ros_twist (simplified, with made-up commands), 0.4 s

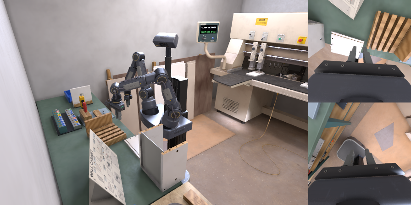R 153 -420 81, 0 0 -100, -71 -71 0, 34. L 472 70 271, 0 0 -100, 21 -98 0, 20. Base. Camera 919 1178 946, -51 -74 -43, -82 57 -1

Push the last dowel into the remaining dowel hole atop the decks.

right_twist: {linear: {x: 0.000, y: -0.001, z: -0.001}, angular: {x: 0.00, y: 0.00, z: 0.00}}
right_gripper: {position: 0.034}
left_twist: {linear: {x: 0.043, y: -0.215, z: -0.081}, angular: {x: 0.01, y: -0.01, z: 0.09}}
left_gripper: {position: 0.020}
cmd_vel: {linear: {x: 0.000, y: 0.000}, angular: {z: 0.000}}
